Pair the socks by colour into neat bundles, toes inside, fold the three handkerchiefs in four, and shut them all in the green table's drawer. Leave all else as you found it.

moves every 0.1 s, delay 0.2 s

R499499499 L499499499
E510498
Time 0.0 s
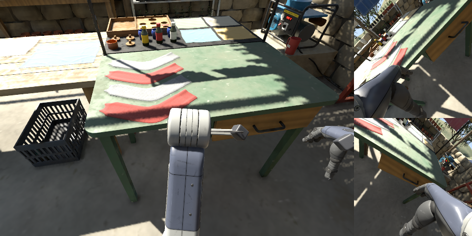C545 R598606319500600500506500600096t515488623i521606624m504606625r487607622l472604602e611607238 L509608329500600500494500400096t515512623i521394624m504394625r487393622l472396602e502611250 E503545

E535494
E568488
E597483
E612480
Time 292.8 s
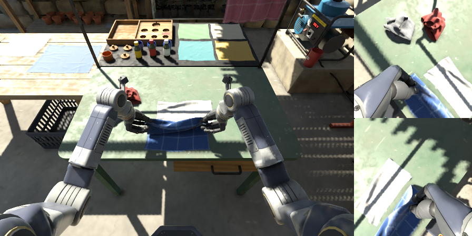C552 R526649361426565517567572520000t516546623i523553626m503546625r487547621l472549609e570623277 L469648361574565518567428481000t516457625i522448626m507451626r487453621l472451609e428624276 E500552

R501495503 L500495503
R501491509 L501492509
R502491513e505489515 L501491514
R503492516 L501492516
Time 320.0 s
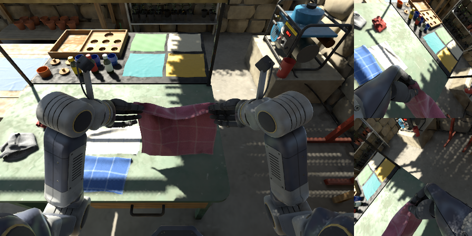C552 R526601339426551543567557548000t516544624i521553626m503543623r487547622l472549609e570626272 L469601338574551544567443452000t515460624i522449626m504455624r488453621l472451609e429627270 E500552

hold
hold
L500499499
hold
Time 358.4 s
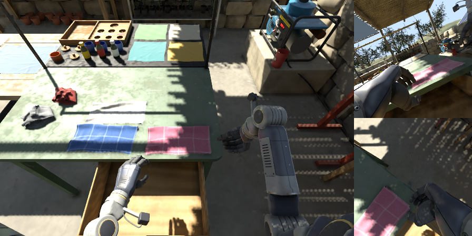C552 R545652341426566512567573513023t515528624i521566625m504566625r488566622l473568609e567631260 L470657314530580552500554416034t515478625i521428625m504428625r488429622l473426609e431613194 E500552

hold
hold
hold
hold
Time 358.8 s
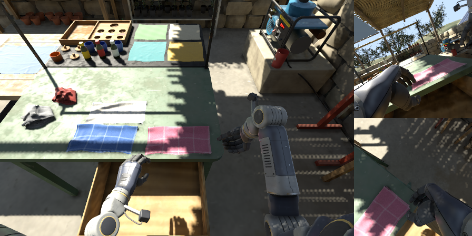C552 R545652341426566512567573513023t515528624i521566625m504566625r488566622l473568609e568631260 L470657314531580552500554416034t515478625i521428625m504428625r488429622l473426609e431613194 E500552

L501500498
hold
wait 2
E500508
E500526
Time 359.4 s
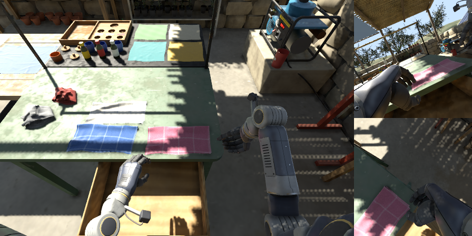C552 R545652341426566512567573513023t515528624i521566625m504566625r488566622l473568609e568631260 L471658314531580552500554416034t515478625i521428625m504428625r488429622l473426609e431613194 E500552

E500544
E500549
E500535
hold
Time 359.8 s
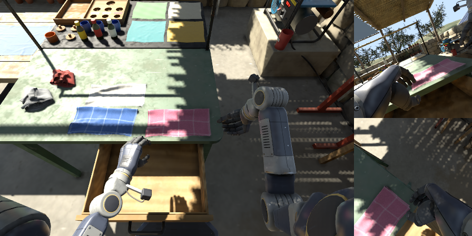C561 R545650344426566512567573513023t515528624i521566625m504566625r488566622l473568609e568628262 L471655316530580552500554416034t515478625i521428625m504428625r488429622l473426609e431610196 E500560

hold
hold
hold
hold
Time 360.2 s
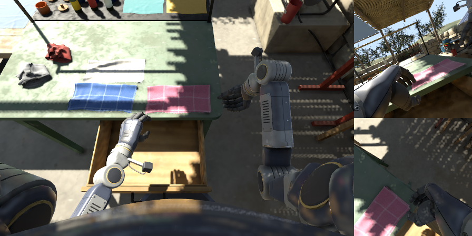C564 R545649345426566512567573513023t515528624i521566625m504566625r488566622l473568609e568627263 L471654317530580552500554416034t515478625i521428625m504428625r488429622l473426609e431609197 E500564

hold
R500499499501497498500t500495500i500505500m500505500r500505500l500505500 L501499501500501500500t500505500i500495500m500495500r500494500l500495500
R500499500502494495500t500487500i500513500m500512500r500511500l500512500 L502498504500503501500t500507500i500493500m500493500r500493500l500493500
R500498501503494494500i500512500r500511500 L502498505500504502500
R500498501503493494500r500508500l500508500 L502498505499504502500r500497500
R500498500503492494500m500503500 L503497505499504502500
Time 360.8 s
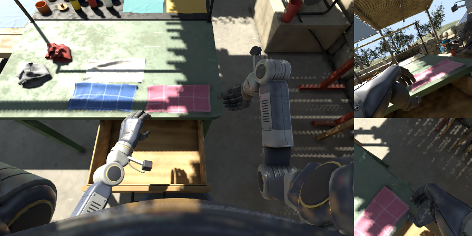C564 R545649345428569509569570518038t515521624i521574626m504574625r488573622l472576609e568627264 L471654318531580551497554416044t515482625i521423625m504423625r488423622l472421609e431611199 E500564

R500498500504492493500 L504496506500504502500e507508506
R500498501504491493500 L504497507500505502500e506508507
R500498501504491492500 L503497507499506502500e506508509
R499498501504490492500 L503497507499506503500e504508510
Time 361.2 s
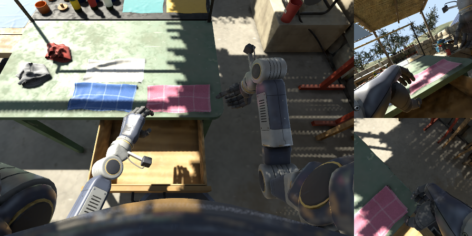C564 R545648345434575505573562528048t515515624i521578626m504578625r488578622l472581609e568627264 L473653321532582548491553416048t515484625i521422625m504421625r488421622l472419609e433613200 E500564

R499499500504489492500 L504497508500505503500
R500498500505489492500 L505496508499506503500
R499498500505489492500e504500498 L504497508499507503500
R499498501505488492500 L504496509499506503500
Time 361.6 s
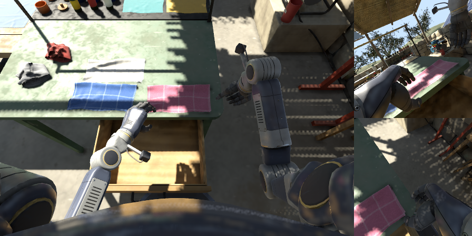C564 R546648346443582500574551544048t515515624i521578626m504579625r488578622l472581609e569626264 L474652324532584545481552417048t515484625i521421625m504421625r488421622l472419609e435616205 E500564

R499498501505487492500 L505497509499507503500
R499499500505487492500 L504497510499507503500
R499499500505487492500 L505497509499507503500
R499498500505486493500 L505497509499507504500
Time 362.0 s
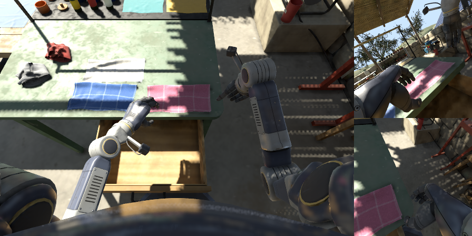C564 R546648346456590497569536563048t515515624i521578626m504579625r488578622l472581609e570626263 L477650329533586539468549419048t515484625i521421625m504421625r488421622l472419609e437622213 E500564

R499498500505486493500 L505497510499507504500
R499499500505486494500 L505497510499508503500
R499499500505485494500 L505497510499508503500
R499499500505484494500 L505498510499508504500
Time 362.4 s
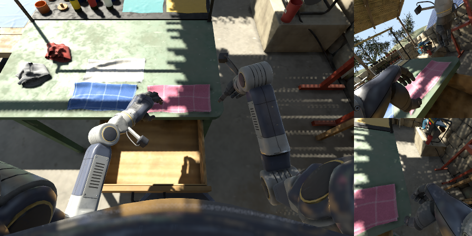C564 R546647347467594495557524579048t515515624i521578626m504579625r488578622l472581609e569627260 L479649333532589534457545422048t515484625i521421625m504421625r488421622l472419609e439626222 E500564

R499499500505484495500 L505498510499508504500
R499499499504484496500 L505498510499508504500
R499499499504484496500 L505499510499508504500
R500499499503484497500e504499496 L505499511499508504500
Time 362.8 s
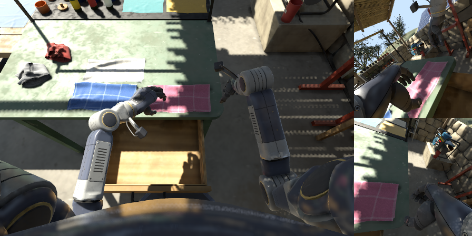C564 R546647347476597495537514592048t515515624i521578626m504579625r488578622l472581609e568628257 L481649338531591528445541427048t515484625i521421625m504421625r488421622l472419609e443629232 E500564

R499499499503483498500 L505499511499508504500
R499499499503483498500 L504499511499508504500
R498500499502482498500 L504499510499509504500
R498500499502482498500 L504499510499509504500
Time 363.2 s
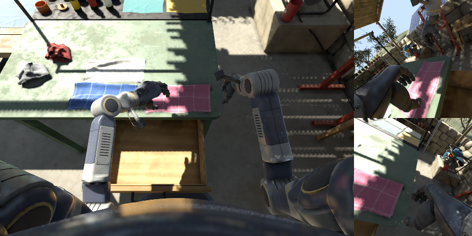C564 R546647347482598495513508599048t515515624i521578626m504579625r488578622l472581609e570628255 L483649343528593523434536434048t515484625i521421625m504421625r488421622l472419609e447630243 E500564

R497499499503482498500 L504499510499508504500
R496499498503482498500 L503499510499508504500
R495500498502482499500 L503499510499509504500
R494500498502482499500e514495506 L504499510499509504500
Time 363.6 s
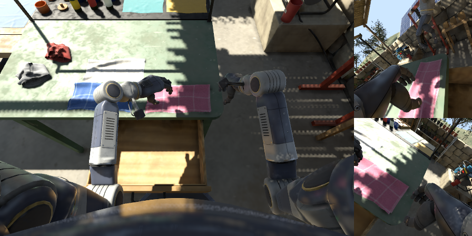C564 R545647347487599494485504599048t515515624i521578626m504579625r488578622l472581609e572627255 L485649347525595517423530443048t515484625i521421625m504421625r488421622l472419609e450630254 E500564

R494500498502482498500e514494507 L504499510499508504500
R493500498502482498500 L504499509499508504500
R491499498502482499500 L504499509499508504500
R491499498502482499500 L504499509499508504500
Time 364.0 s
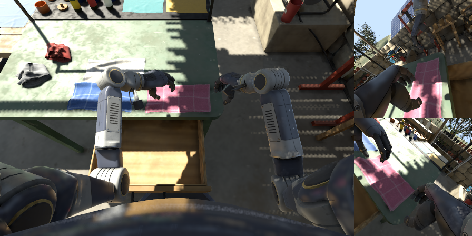C564 R542648346492599494458502591048t515515624i521578626m504579625r488578622l472581609e577625258 L486649352521597513415524454048t515484625i521421625m504421625r488421622l472419609e453628265 E500564

R491500498502482499500 L504499509499508504500
R490501498502483499500 L504499509499507503500
R490500498502483499500 L504499509499507503500
R489500498502483499500 L504499508499507504500
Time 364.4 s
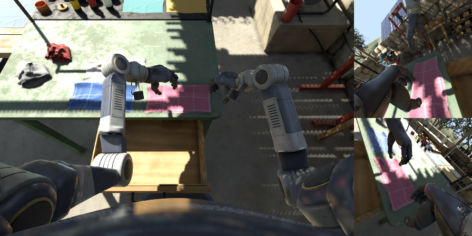C564 R539648346495600494437501578048t515515624i521578626m504579625r488578622l472581609e580623261 L488649356516598509409519463048t515484625i521421625m504421625r488421622l472419609e454626272 E500564

R489500498502484499500 L504499508499507503500
R489500498502485499500 L505499507499507503500
R489500499502485499500 L505499507500507503500
R488500499502486499500 L505499507500506503500
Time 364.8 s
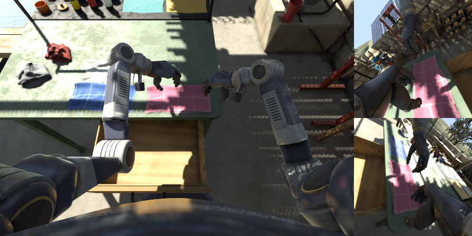C564 R534648346498600497418500557048t515515624i521578626m504579625r488578622l472581609e584620267 L490649360512599505404513474048t515484625i521421625m504421625r488421622l472419609e456621282 E500564

R488500498502486499500 L505499507499506503500
R487501498502487499500e504492514 L505500506499506503500
R485503499501488500500 L506501506499505503500
R479505499501488500500 L507504505500505502500
